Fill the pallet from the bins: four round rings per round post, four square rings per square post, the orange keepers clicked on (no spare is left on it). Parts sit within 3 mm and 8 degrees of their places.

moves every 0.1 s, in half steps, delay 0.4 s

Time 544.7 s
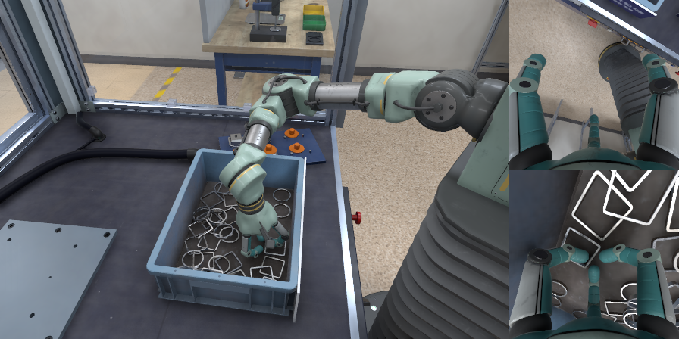C541 R505670379520598500404520518019t500482633i515509632m485509633e519602444 L574579256500600500427500568142t500582647i571459647m429459647e642534242

Rt500504500m505497500
Rt500499500i496498501m505497500
Rt500499499i496497500m505497499
Ri495497500
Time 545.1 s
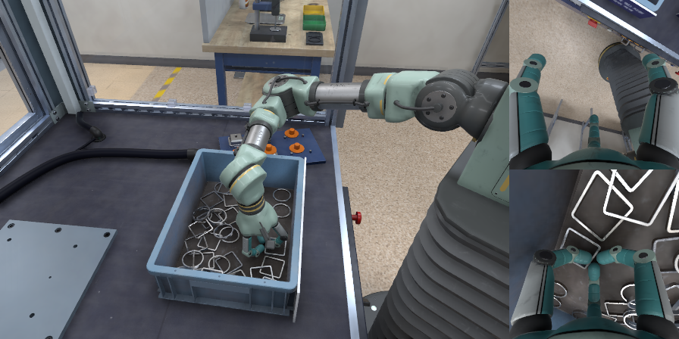C541 R505670379520598501404520518007t500488633i510506632m490506633e519602444 L574579256500600500427500568142t500582647i571459647m429459647e642534242

Rt500505497i496498496m505497495
hold
R504496501t500505498
R499492504
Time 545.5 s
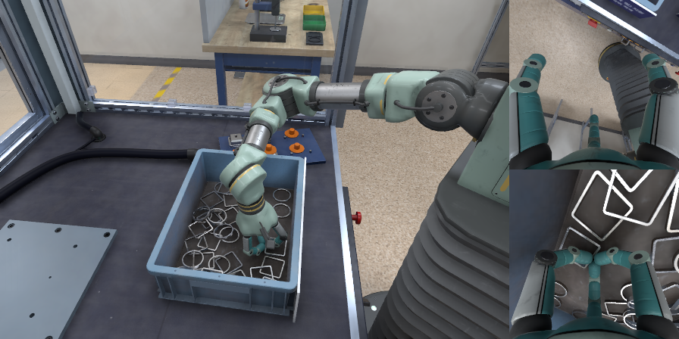C541 R505670379520598501404520518002t500488633i507504633m494504634e519602444 L574579256500600500427500568142t500582647i571459647m429459647e642534242

R482488514i496497497
R467484524t500505498m505496496
R459492528t500505497i495497496m506496495
R464500526
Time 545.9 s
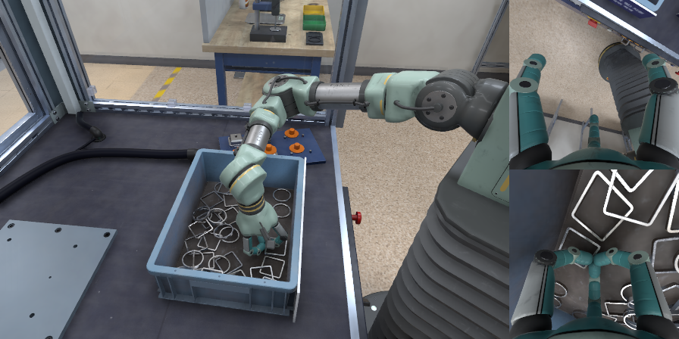C541 R505670379520598501404520518001t500489632i507504632m494504633e519602444 L574579256500600500427500568142t500582647i571459647m429459647e642534242

R477504517t500503498i497498498m503498497
R492500508500500500500t500498499i503502500m496501499
Rt500495500i507504501m492504501
R504494501t500494500i507504501m492504501
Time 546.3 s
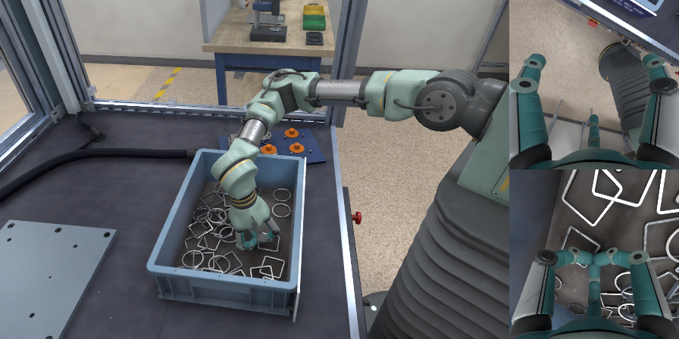C541 R498669384521598500404520518001t500489633i507504632m495504632e519599445 L574579256500600500427500568142t500582647i571459647m429459647e642534242

R504478501
R506462502500502500500
R508460500501512502500
R511466499502522507500t500497500i504502500m497502500
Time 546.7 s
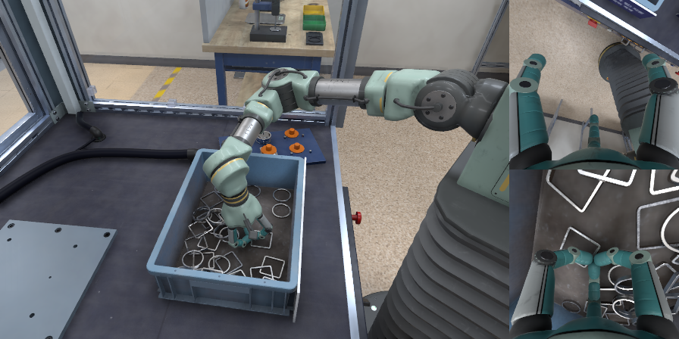C541 R497670385521598500404520518009t500487633i510506632m490506632e519598445 L574579256500600500427500568142t500582647i571459647m429459647e642534242

R513476497502532509500t500488501i511506500m490506500e505486512
R515480498504538509500t500483503i517510505m483510505e507486514
R517484498504542509500t500484505e506490510
R517484498505542512500
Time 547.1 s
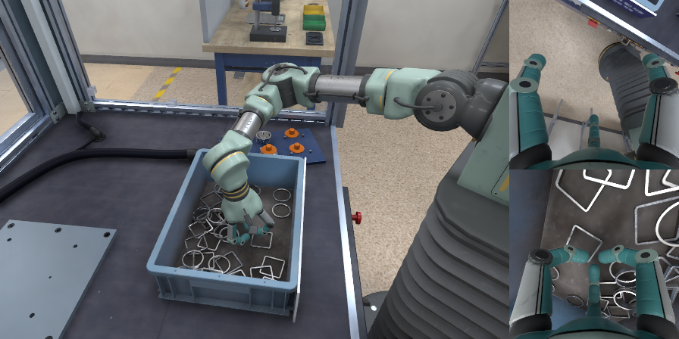C541 R497664385519598500405519525018t500483633i514508633m486508633e518594447 L574579256500600500427500568142t500582647i571459647m429459647e642534242

R517484498503542511500
R517484498503544511500
R519484499503544511500
R519484499505544512500
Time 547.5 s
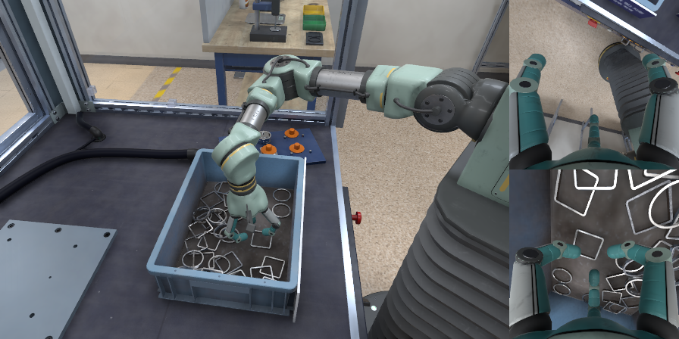C541 R499661384513599498412513546052t500466637i529517637m471517637e520590449 L574579256500600500427500568142t500582647i571459647m429459647e642534242

R517484498504540509500
R515486500504538509500
R512490501502524507500
hold
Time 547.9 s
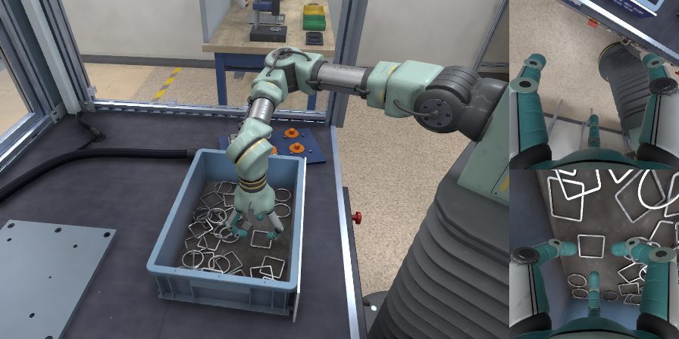C541 R502659383505600498427505568056t500464638i531518637m469518638e520586450 L574579256500600500427500568142t500582647i571459647m429459647e642534242

hold
R503496503500500500500
hold
hold
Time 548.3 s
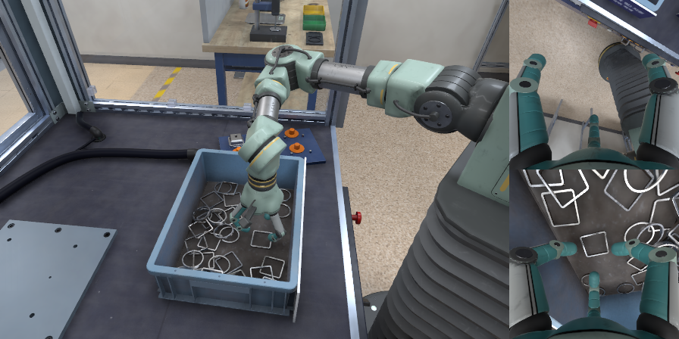C541 R504657383500600500443500582056t500464638i531518637m469518638e520586450 L574579256500600500427500568142t500582647i571459647m429459647e642534242

hold
hold
R503498505e501504502
R504498507e502504501
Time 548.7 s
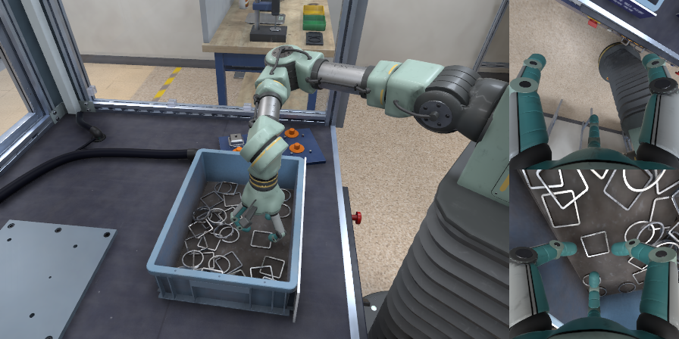C541 R504657383500600500443500582056t500464638i531518637m469518638e520586450 L574579256500600500427500568142t500582647i571459647m429459647e642534242

hold
hold
hold
hold
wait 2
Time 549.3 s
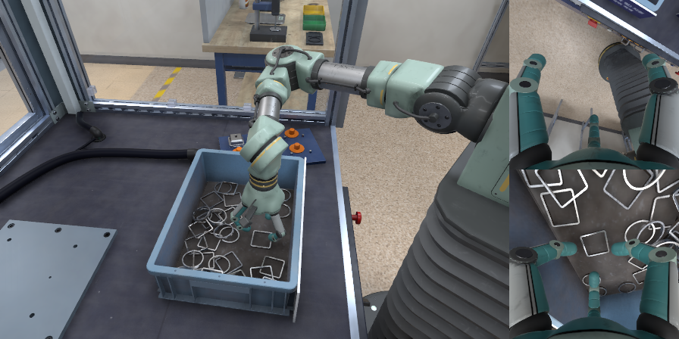C541 R504657383500600500443500582056t500464638i531518637m469518638e520587451 L574579256500600500427500568142t500582647i571459647m429459647e642534242

R503518503
R503540503501500498500
R505548503
R503542503
R503530503
R504522501
R504512501
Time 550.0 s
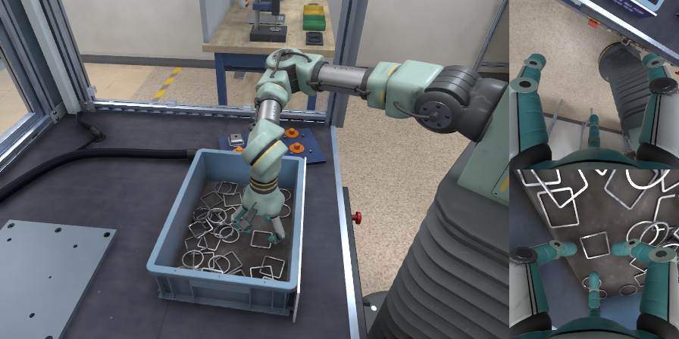C541 R504662383501600500443500582056t500464638i531518637m469518638e521592450 L574579256500600500427500568142t500582647i571459647m429459647e642534242

R504508501
hold
R501500502t500502498i497498495m503498495
Rt500501499i490494495m510494495
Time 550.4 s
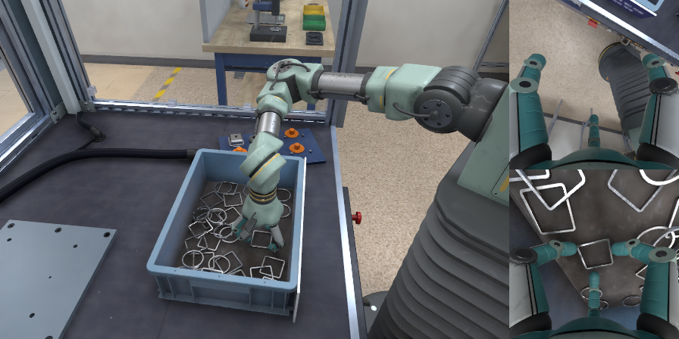C541 R504668383501600500443500582056t500464638i531518637m469518638e522596450 L574579256500600500427500568142t500582647i571459647m429459647e642534242

Ri500500501
Rt500504499i497498500m502499500
Rt500507498i496497499m503499500
R504496501500502500500m501499500
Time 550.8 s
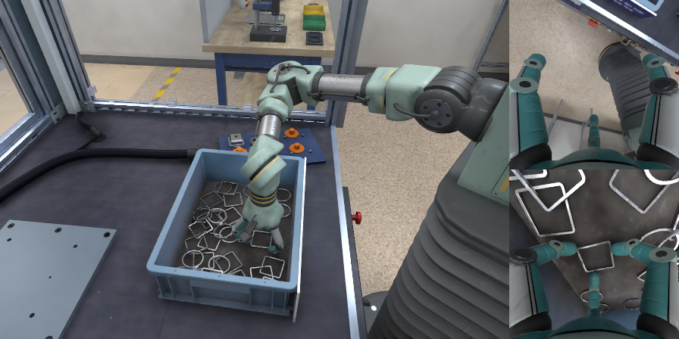C541 R504669383501600500443500582052t500464637i529517634m472516635e522597450 L574579256500600500427500568142t500582647i571459647m429459647e642534242

Rt500504499
R503496503m502498499
R503494503t500503499i495496498m503497498
R503488503t500505498i494495496m505496497
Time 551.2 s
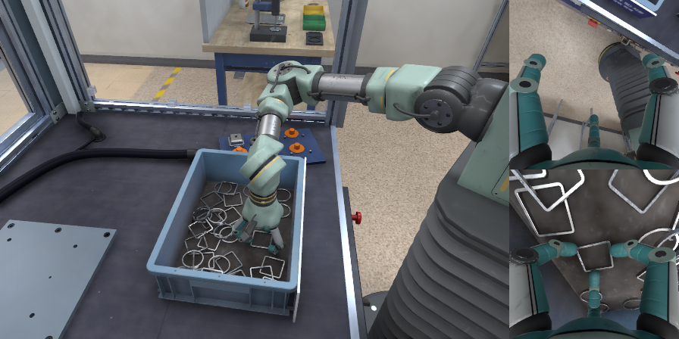C541 R504669383501600500443500582050t500466636i529517636m473516635e522597450 L574579256500600500427500568142t500582647i571459647m429459647e642534242

R501480502t500506497i493494496m506496496
R500462506
R501448513t500508497i492494496m508496496e496452507
R501446519500504500500t500509496i491494495m508495496e505464514
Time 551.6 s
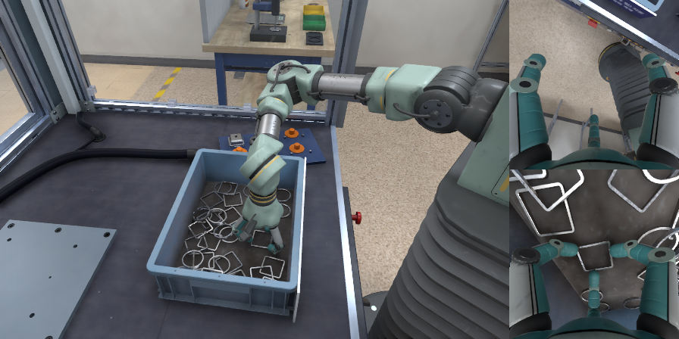C541 R504668383501600500444501583050t500465637i528517635m472516635e522596450 L574579256500600500427500568142t500582647i571459647m429459647e642534242

R500456525500508500500t500510496i490493495m509495496
R498466531500512500500i489492494m510494495
R498468532500514500500t500511496m511494495
R497464536500516500500t500512495i488491493m512493494
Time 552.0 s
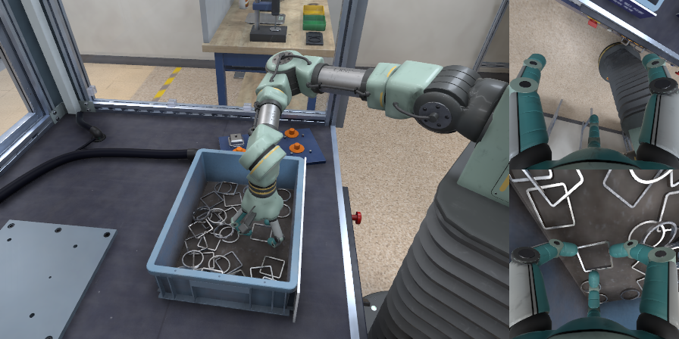C541 R503660385501600500445500583050t500465636i528517635m473516635e521589452 L574579256500600500427500568142t500582647i571459647m429459647e642534242

R491452556502524501500
R488442577502532501500t500513494i486490492m513492493
R485436593502538501500
R485438593502536501500t500514493i485490491m514491492
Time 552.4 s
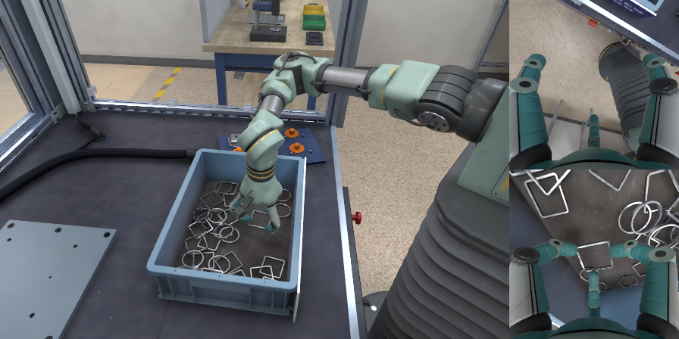C541 R503655391501600500452501587050t500465637i528516635m473516635e527594457 L574579256500600500427500568142t500582647i571459647m429459647e642534242

R488448575502530501500t500515493i484489491m515491492
R492460554502522501500i483489490m516490491
R497478528502512501500t500516492i483488489m517490490
hold
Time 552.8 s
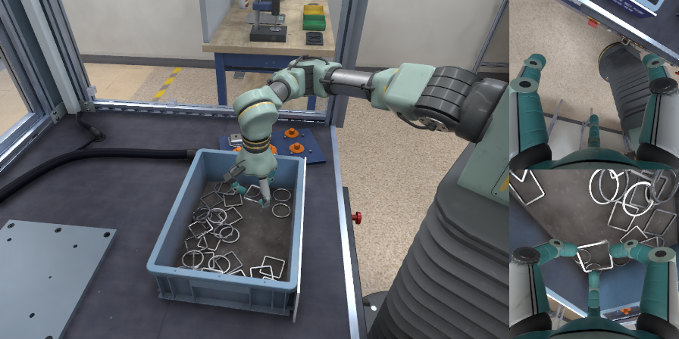C541 R500644406501600499472501596050t500465637i528516635m473516635e538598464 L574579256500600500427500568142t500582647i571459647m429459647e642534242

R501496502t500518491i481487488m518489489
hold
Rt500519490i480486487m520488488
hold
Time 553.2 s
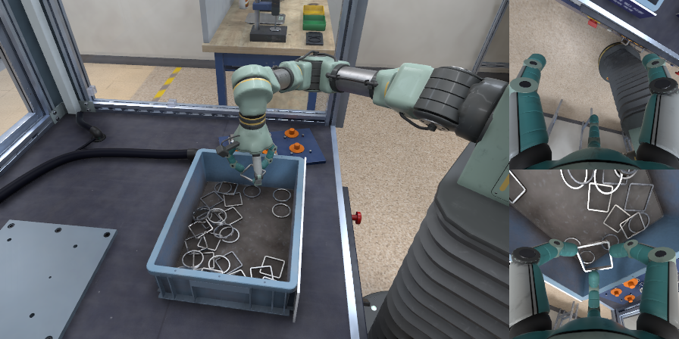C541 R498640413501600500482501598050t500465637i528516635m473516635e541598467 L574579256500600500427500568142t500582647i571459647m429459647e642534242

hold
hold
hold
R502496499
R501496496
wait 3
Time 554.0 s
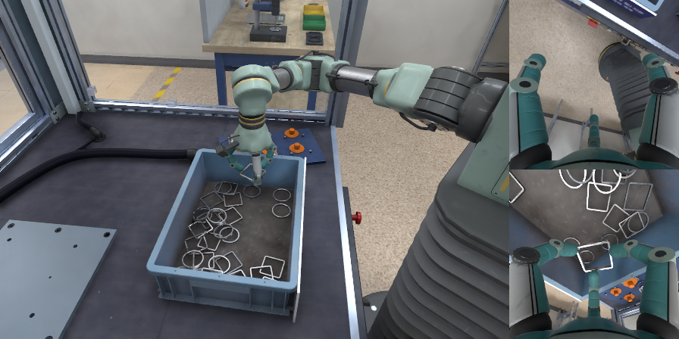C541 R498640413501600500482500598050t500465637i528516635m473516635e541597467 L574579256500600500427500568142t500582647i571459647m429459647e642534242

R500488523500508500500
R494480546498516499500
R487474581498526501500
R482474605498532501500
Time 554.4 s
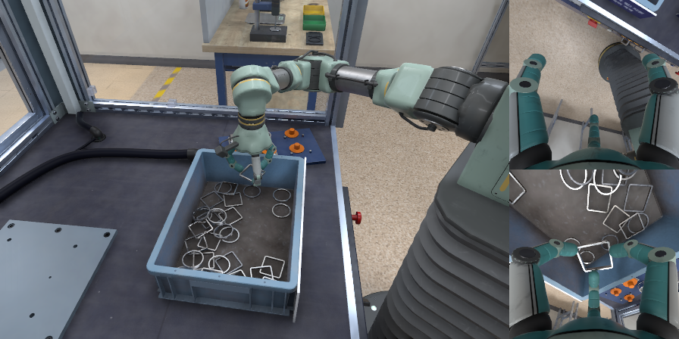C541 R498640413501600500481500598050t500465637i528516635m473516635e540597466 L574579256500600500427500568142t500582647i571459647m429459647e642534242

R481480619499536502500
R480488623500538500500
R478498622500538500500e533504515
R478508620500536500500
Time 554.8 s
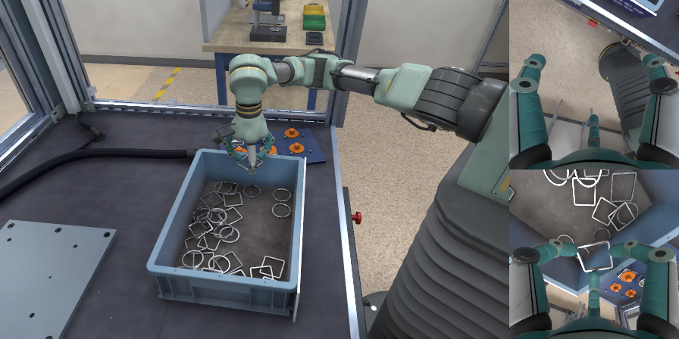C541 R495636426500600498496502600050t500465637i528516635m473516635e547597471 L574579256500600500427500568142t500582647i571459647m429459647e642534242

R479520619499536502500
R479530619499538502500
R479536619499538502500
R480540615499538502500
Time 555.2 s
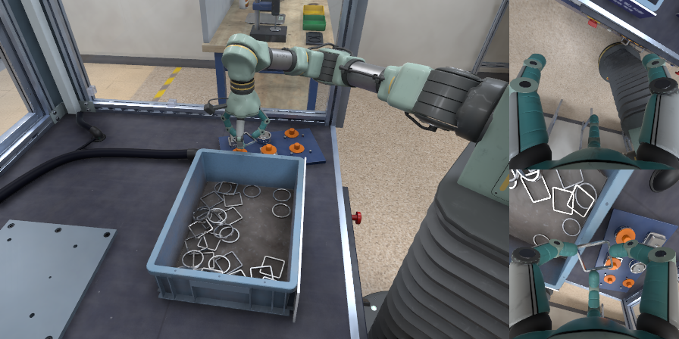C541 R491636448500600497520503598050t500465637i528516635m473516635e554597474 L574579256500600500427500568142t500582647i571459647m429459647e642534242

R481546609499536502500
R485552595499534502500e481522487
R488556567501522502500e482532483
R495554536502510501500i481485488
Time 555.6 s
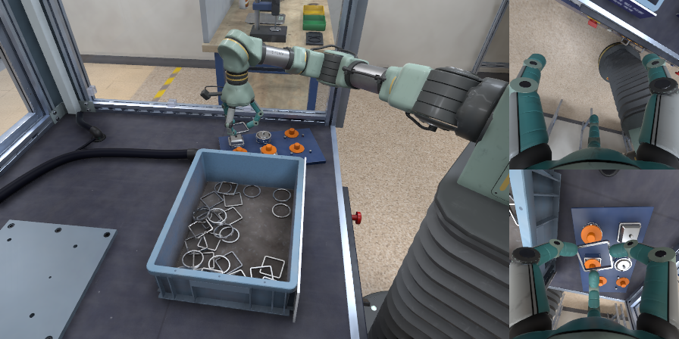C541 R487643471499600496543504590050t500465637i528516635m473516635e556599475 L574579256500600500427500568142t500582647i571459647m429459647e642534242

R499536512
R501514502
R502500501
hold
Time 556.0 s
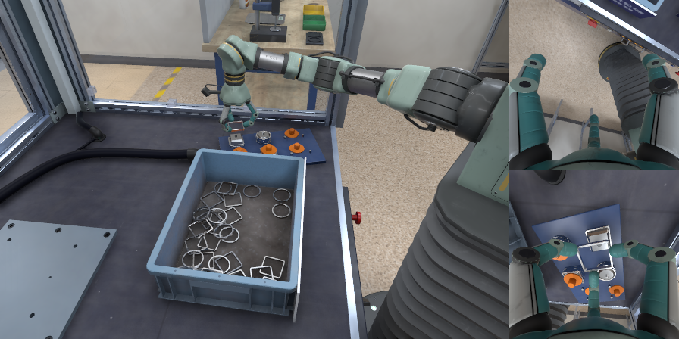C541 R484653485498600495557505582050t500465637i528516635m473516635e554603472 L574579256500600500427500568142t500582647i571459647m429459647e642534242

hold
hold
hold
R504510499499500502500
R504522499498502501500e502506499
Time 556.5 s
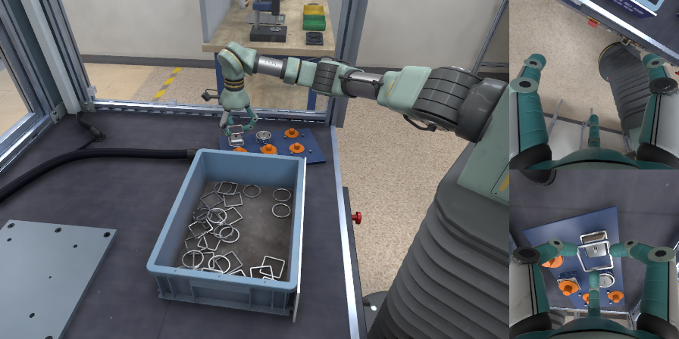C541 R484655485498600496557504582050t500465637i529516635m473516634e553604472 L574579256500600500427500568142t500582647i571459647m429459647e642534242

R504528499e501506498
R504524499
R502518499
R502516499
R502514499m518487489
R504514501t500515493i485489492m514490492
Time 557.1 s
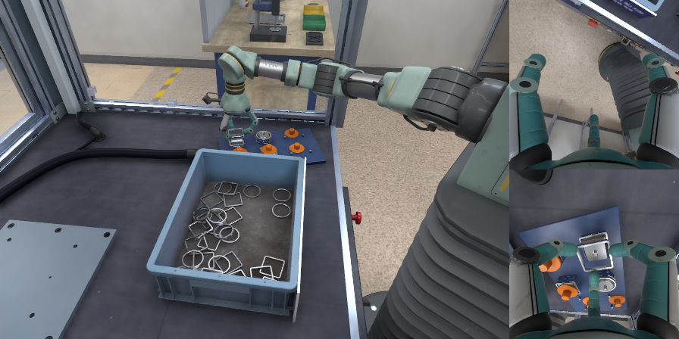C541 R484660485498600495558505582050t500465637i529516635m473516634e554606471 L574579256500600500427500568142t500582647i571459647m429459647e642534242

R504510501t500505498i494496498m505496498
Rt500499501i501500501m500500501
R502498499t500497503i502501503m498501503
Rt500496504i503502505m497502505
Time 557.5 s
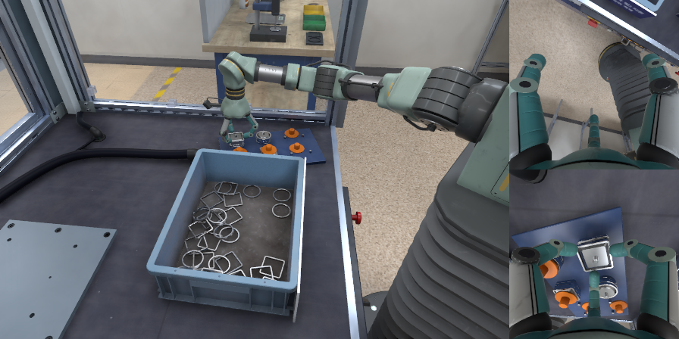C541 R484663485498600495558505582050t500465637i529516635m473516634e554608471 L574579256500600500427500568142t500582647i571459647m429459647e642534242

Rt500496505i504503506m495503506
Rt500498503i503502504
Rm497502502
Rt500500499i501501500
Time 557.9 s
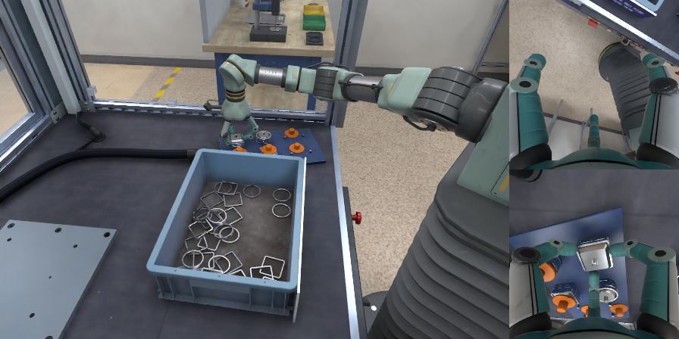C541 R484665485498600495557505582053t500463639i530516637m472516636e554608471 L574579256500600500427500568142t500582647i571459647m429459647e642534242

Rt500501499
Rm499501500
Rt500499500m499501500
R502494501t500499500
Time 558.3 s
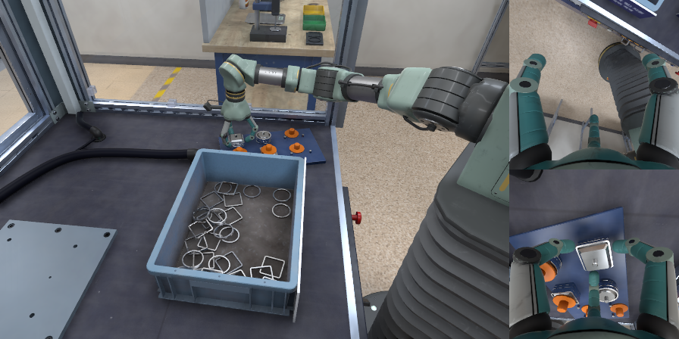C541 R484665485498600495557505582061t500460643i534519642m467519641e554608471 L574579256500600500427500568142t500582647i571459647m429459647e642534242

R502472501
R503446497
R505416483502496499500
R508402463505494497500t500502498i496498495m503498495
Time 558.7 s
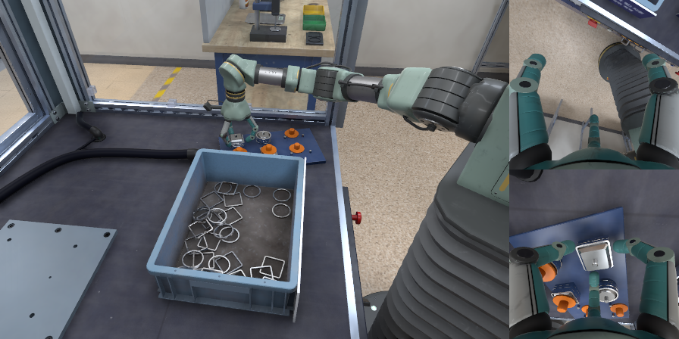C541 R484665485498600495558505582063t500460642i534519641m466520641e554608471 L574579256500600500427500568142t500582647i571459647m429459647e642534242

R512406433503488497500t500509493i490494491m510494491
R517424407501482498500t500512491i490494492m510494492
R519436391499480498500i491495495m509495495
R520444387497478497500t500505497i491495499m508495499
